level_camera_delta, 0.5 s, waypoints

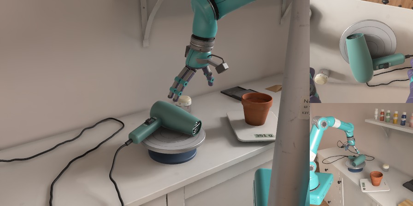R 91 290 772, -15 98 15, -75 -1 -66, 106, tips 0 -76 114, 10 75 115, -10 75 115. Camera 1317, -2 38 92, 100 5 0

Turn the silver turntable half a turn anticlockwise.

done
